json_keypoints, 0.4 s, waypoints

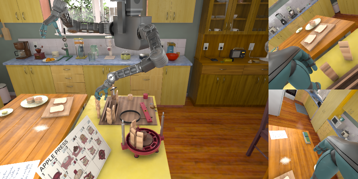R 602 -198 1525, 0 0 -100, 100 0 0, 96, tips 15 -12 123, 21 106 124, 4 106 125, -13 107 122. L 444 105 1062, 0 0 -100, -58 81 0, 31, tips 15 -24 124, 24 -69 125, 7 -70 126, -10 -40 66. Base. Camera 1124 1054 1692, -67 -60 -44, -67 74 0
{"right": {"points": [601.9, -198.2, 1645.1, 543.9, -198.2, 1525.1, 659.9, -198.2, 1525.1], "thumb": [14.9, -12.0, 123.1], "index": [21.1, 105.6, 124.2], "middle": [3.9, 106.3, 125.3], "ring": [-12.5, 106.7, 121.6]}, "left": {"points": [444.7, 104.9, 1181.6, 429.7, 125.6, 1061.7, 459.2, 84.4, 1061.6], "thumb": [14.9, -24.1, 124.3], "index": [24.1, -69.3, 125.1], "middle": [6.5, -70.2, 125.6], "ring": [-9.8, -40.1, 66.1]}, "base": [0.0, 0.0, 0.000]}

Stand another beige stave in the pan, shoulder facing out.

{"right": {"points": [601.8, -198.2, 1645.0, 543.8, -198.2, 1525.0, 659.8, -198.2, 1525.0]}, "left": {"points": [456.2, 49.2, 1138.8, 439.8, 68.5, 1018.8, 473.3, 30.2, 1018.9], "thumb": [15.0, -23.9, 124.3], "index": [24.1, -69.4, 125.1], "ring": [-9.8, -40.4, 65.9]}, "base": [0.0, -0.1, 0.000]}
